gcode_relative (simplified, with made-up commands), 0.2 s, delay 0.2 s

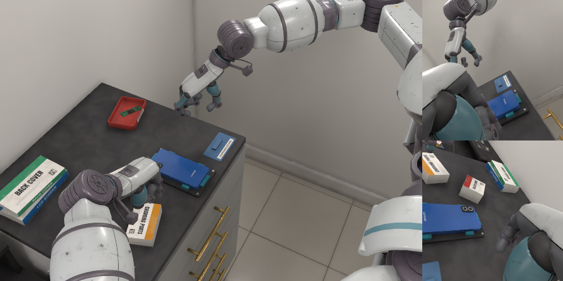R 703 -204 1000, 0 1 -100, 67 74 1, 30, tips 24 23 135, 24 93 137, 9 54 92. L 649 114 1006, -8 -28 -96, -4 96 -28, 0, tips 30 -55 100, 26 -60 154, 8 -54 93. Base. Camera 217 628 1911, 32 -60 -73, -88 -47 0

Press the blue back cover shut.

T1 G91 G1 X-1.2 Y-0.9 Z1.7 A0.0 B0.0 C0.0 S44.6
T1 M100 (thumb) 0.8 -0.9 0.5
T1 M100 (index) -0.1 -0.2 0.3
T2 G91 G1 X-10.3 Y5.4 Z12.6
